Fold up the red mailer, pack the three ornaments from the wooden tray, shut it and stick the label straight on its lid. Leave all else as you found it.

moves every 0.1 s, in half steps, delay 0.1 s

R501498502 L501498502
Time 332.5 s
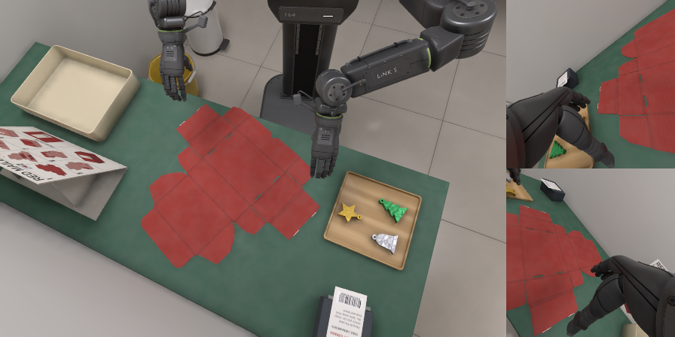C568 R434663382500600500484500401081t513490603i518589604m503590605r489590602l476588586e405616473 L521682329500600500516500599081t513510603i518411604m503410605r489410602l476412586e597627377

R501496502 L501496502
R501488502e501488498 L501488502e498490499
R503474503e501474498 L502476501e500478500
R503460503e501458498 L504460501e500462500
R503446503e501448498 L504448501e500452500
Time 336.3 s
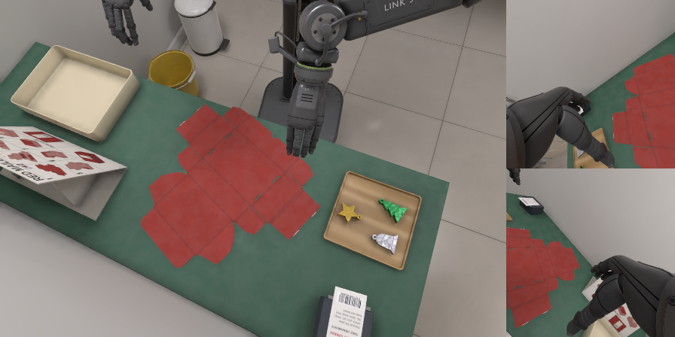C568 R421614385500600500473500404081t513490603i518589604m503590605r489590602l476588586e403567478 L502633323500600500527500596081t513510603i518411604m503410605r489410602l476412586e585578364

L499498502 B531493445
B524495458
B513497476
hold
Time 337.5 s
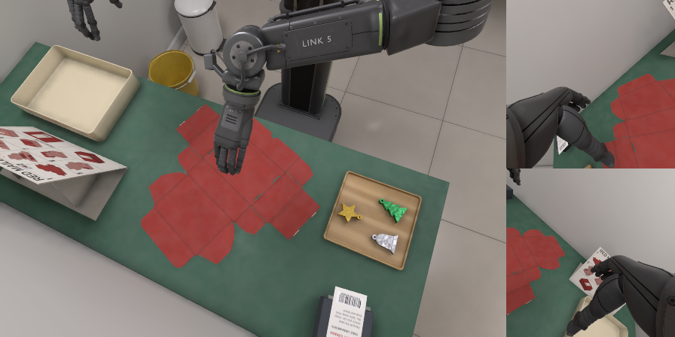C568 R403615391500600500459500409081t513490603i518589604m503590605r489590602l476588586e399567487 L473633317500600500541500591081t513510603i518411604m503410605r489410602l476412586e559578344

hold
hold
hold
hold
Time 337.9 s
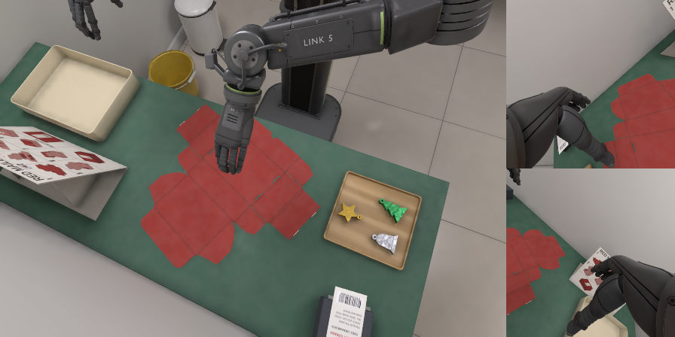C568 R403614391500600500459500409081t513490603i518589604m503590605r489590602l476588586e399567487 L474633317500600500541500591081t513510603i518411604m503410605r489410602l476412586e559578344

hold
R503500503500502500500
R498502506499504496500
R493508509496510491500
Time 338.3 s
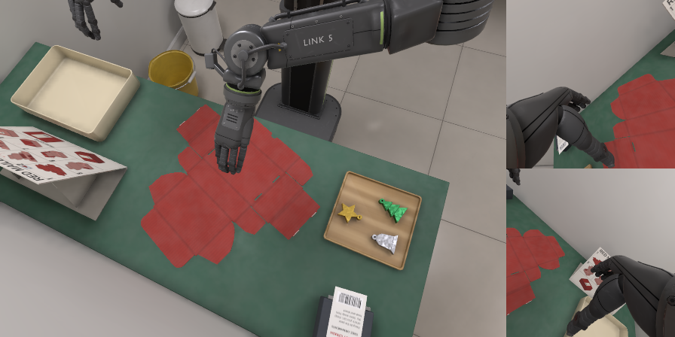C568 R403615391500600500459500409081t513490603i518589604m503590605r489590602l476588586e399567487 L474633317500600500541500591081t513510603i518411604m503410605r489410602l476412586e559578344

R488514513494516486500
R485522517493520479500
R486530515491524475500
R493538510490526468500e488564513
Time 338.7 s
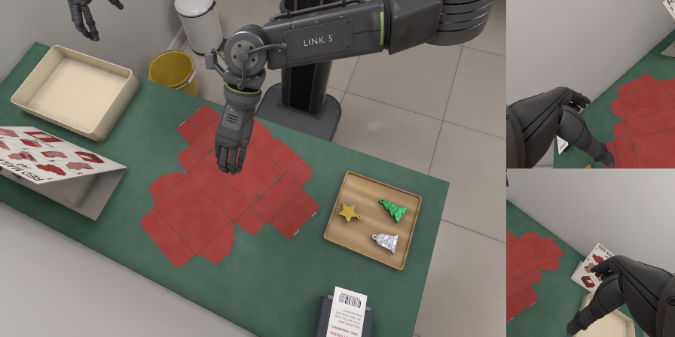C568 R401617392509600496451501413081t513490603i518589604m503590605r489590602l476588586e398573489 L474633317500600500541500591081t513510603i518411604m503410605r489410602l476412586e559578344

R504546501490526462500e484580506
R517554490491524458500e479594492
R536560475494520455500e473602478
R557562458496514455500
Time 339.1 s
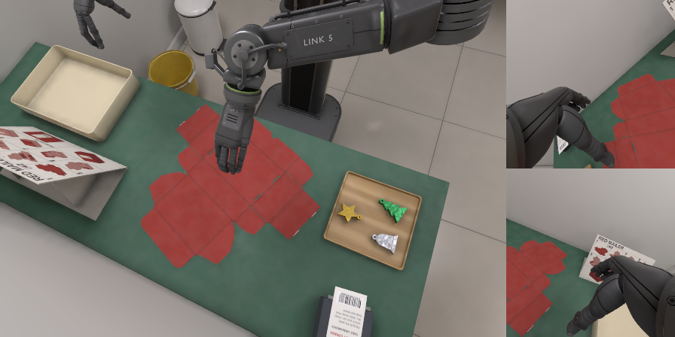C568 R402624392528595488440508420081t513490603i518589604m503590605r489590602l476588586e396583492 L474633317500600500541500591081t513510603i518411604m503410605r489410602l476412586e559578344

R578558443500508456500e471596432 Le498504499
R600554432503502459500e473586411
R617544425507496467500e475562389
R627536423511490476500e479538374
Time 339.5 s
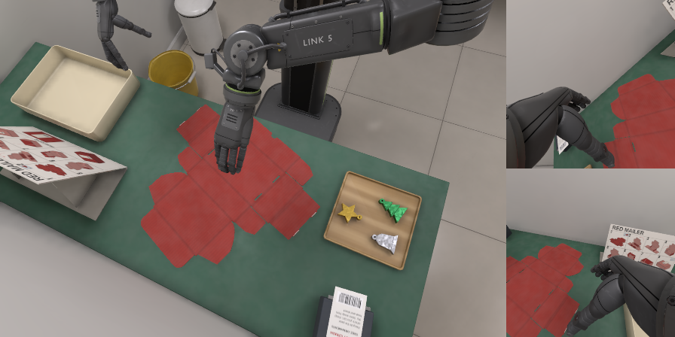C568 R414634383550586486440522423081t513490603i518589604m503590605r489590602l476588586e392599483 L473633317500600500541500591081t513510603i518411604m503410605r489410602l476412586e559578344

R630530430514488487500e486508363
R623526439517486499500e494482359
R609522452520488512500e498452365
R589520465521490522500e509430372 Le500504500
